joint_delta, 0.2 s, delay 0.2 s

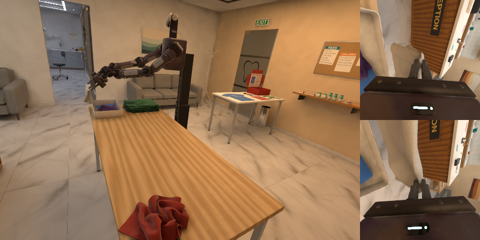R joints 55 8 -44 33 -19 -23 -46, 815 -114 1049, 74 19 -64, 62 16 77, 8. L joints 43 -11 -29 40 30 -42 108, 769 73 1049, 74 19 -65, 63 16 76, 8. Torso joints 942. Base. Camera 452 1718 1423, -29 -89 -36, -96 27 11

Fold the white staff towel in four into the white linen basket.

R498502502506501499498498 L500503493502500499507497 T498 B500500500
